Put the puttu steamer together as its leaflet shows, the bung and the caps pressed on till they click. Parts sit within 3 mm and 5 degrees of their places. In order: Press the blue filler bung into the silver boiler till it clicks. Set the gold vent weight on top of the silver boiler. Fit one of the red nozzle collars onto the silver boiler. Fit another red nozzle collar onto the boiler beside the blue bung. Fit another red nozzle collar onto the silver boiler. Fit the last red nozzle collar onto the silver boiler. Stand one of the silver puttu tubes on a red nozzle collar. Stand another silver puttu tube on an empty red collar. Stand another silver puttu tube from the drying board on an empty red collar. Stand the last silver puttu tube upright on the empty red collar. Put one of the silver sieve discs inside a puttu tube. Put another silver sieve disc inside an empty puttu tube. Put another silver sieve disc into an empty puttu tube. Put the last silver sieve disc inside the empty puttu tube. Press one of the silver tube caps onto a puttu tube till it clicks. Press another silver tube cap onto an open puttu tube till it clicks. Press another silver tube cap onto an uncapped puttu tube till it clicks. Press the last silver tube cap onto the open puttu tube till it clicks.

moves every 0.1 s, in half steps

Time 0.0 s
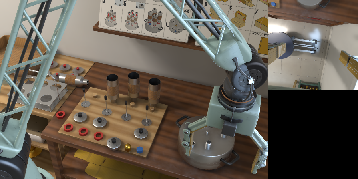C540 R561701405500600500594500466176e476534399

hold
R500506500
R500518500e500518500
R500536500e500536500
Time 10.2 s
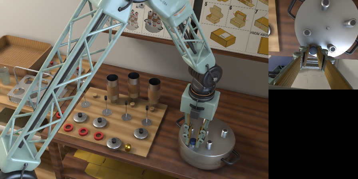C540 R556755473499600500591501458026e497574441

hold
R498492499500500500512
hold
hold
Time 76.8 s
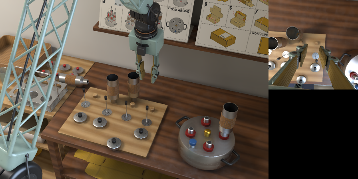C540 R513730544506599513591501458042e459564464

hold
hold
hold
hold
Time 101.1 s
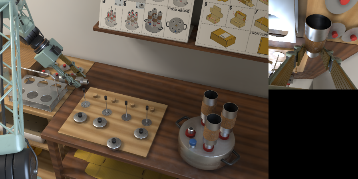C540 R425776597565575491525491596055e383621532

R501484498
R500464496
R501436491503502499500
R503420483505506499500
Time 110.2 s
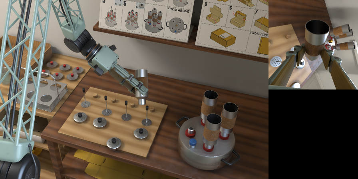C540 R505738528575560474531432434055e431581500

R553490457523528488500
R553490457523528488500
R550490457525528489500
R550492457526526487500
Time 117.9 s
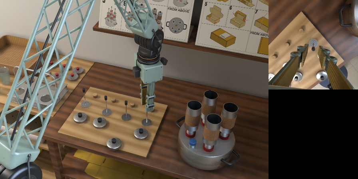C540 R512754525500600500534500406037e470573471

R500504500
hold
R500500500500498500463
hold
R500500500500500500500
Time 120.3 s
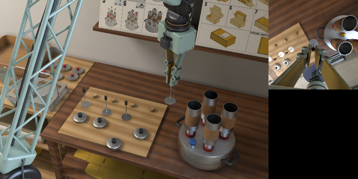C540 R535710513499600501556502417011e465558445

R568414466498482499500
R572418463498482499500
R580430458498478499500
R588444456498476499500
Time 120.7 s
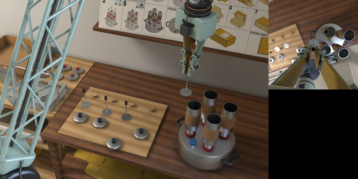C540 R550693506499600501566502425011e468557438

R595460451498474499500
R601474450499470497500
R605490447499468497500
R603502446499468497500
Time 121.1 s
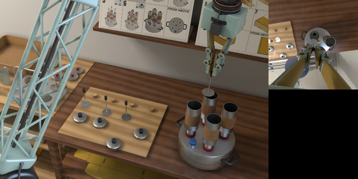C540 R572684494498600502582503443011e479561436

R595514451499470497500
R581524459499476495500
R556530472499486495500
R531530483
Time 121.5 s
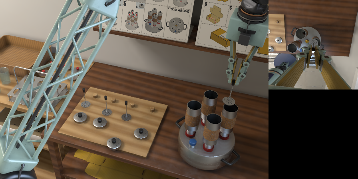C540 R588688486497600501590503457011e490567434

R513520494
hold
hold
R500500500
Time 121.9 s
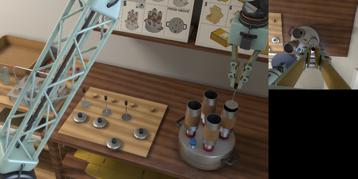C540 R590691485499600501591501458011e491568435

hold
hold
hold
R498512499
R499526497499500502500
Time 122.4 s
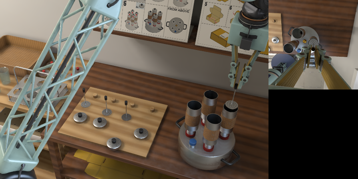C540 R590691485499600501591501458011e491568435

R499546497
R498560499
R498580499499500497500
R500590500
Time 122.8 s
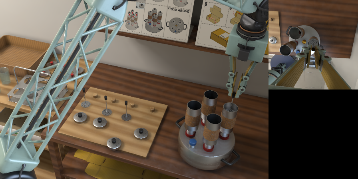C540 R590704485498600500591501458011e495571437

R499580502
R499558502
R500538500
R500530500501500498510
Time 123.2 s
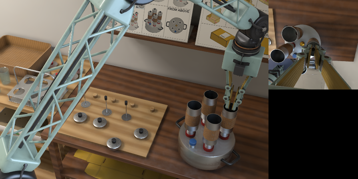C540 R590718485499600500591500458011e499575439

R498516499500500500503
hold
hold
hold
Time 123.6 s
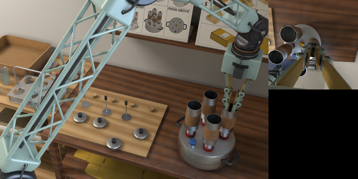C540 R590720485499600500591500458014e500575439

R500500500501500498494
hold
R500500500500500500504
hold
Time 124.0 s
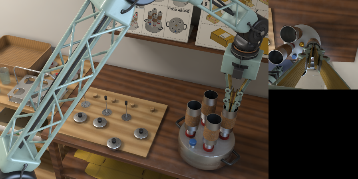C540 R590720485500600500591500458006e499575439

R500500500
hold
hold
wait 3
R500484500
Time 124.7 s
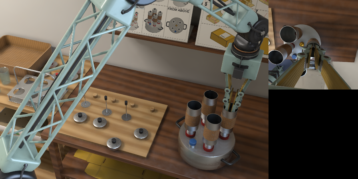C540 R590720485500600500591500458010e499575439

R500468500
R494454503
R481454510
R452462523
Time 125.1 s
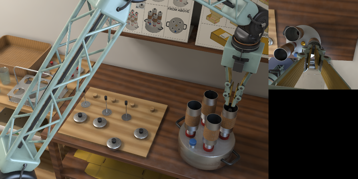C540 R588712486500600500591500458010e495572438

R425474537
R406488547
R400498548499500502527
R397504549
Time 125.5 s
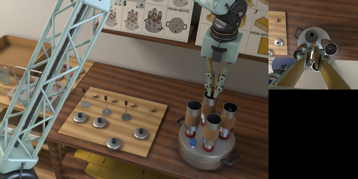C540 R573708493501600500591499458010e483565440

R399510550
R398516547
R401522547
R401530547
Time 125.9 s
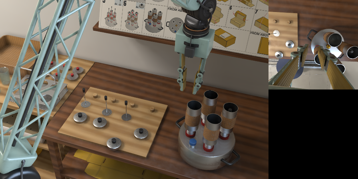C540 R552711503501600499591499457037e472561444

R403536548
R406542547
R407544545
R408548544
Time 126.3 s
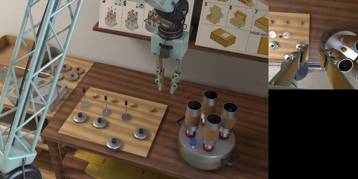C540 R529720514501600499591499458037e464560450

R408548544
R408548546
R408548546
R408550544
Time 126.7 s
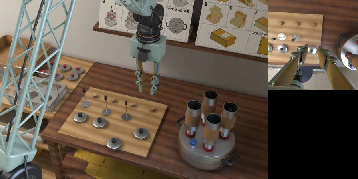C540 R509730523501600499591499458037e458561458

R410552543
R416558541
R425560537
R449552524
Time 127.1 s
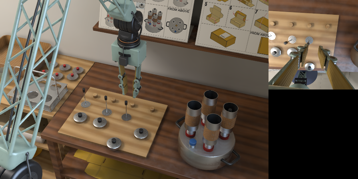C540 R492741531501600499591499458037e453565469

R474540513
R493522505
hold
hold
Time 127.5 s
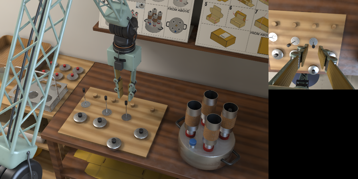C540 R488747533500600499591500458037e454567473

hold
hold
hold
R502512501
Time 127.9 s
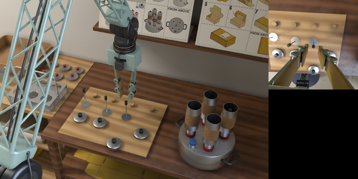C540 R488747533500600500591500458037e454567472

R502524501
R501530503
R500524500
R500520500501500498500
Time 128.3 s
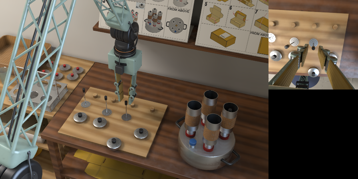C540 R489752533499600500591500458037e456570476

R500518500
R500510500
hold
hold
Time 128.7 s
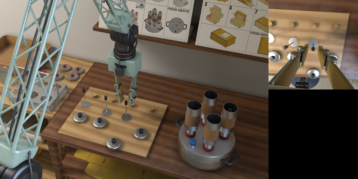C540 R489754533500600500591500458037e457571477

R499500502500500500463
hold
hold
hold
